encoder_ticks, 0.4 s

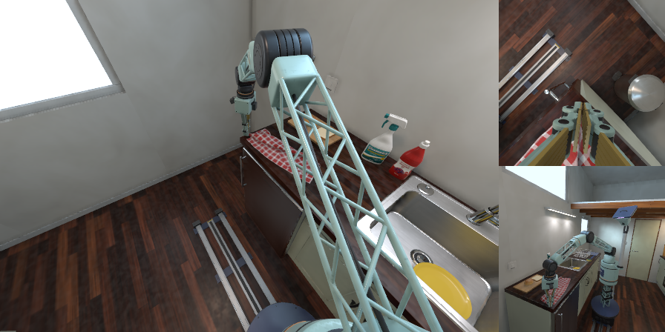R joints -32 65 57 0 59 -58, 906 547 203, 1 0 -100, 100 0 1, 2. Torso joints 220. Base. Head 19 48. Camera 54 235 907, 63 21 -75, 32 -95 0
1683,2783,2692,2044,2715,1391,2,220,0,0,2048,2263,2598

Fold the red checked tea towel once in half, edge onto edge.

1682,2783,2694,2045,2714,1389,0,220,0,0,2048,2263,2598
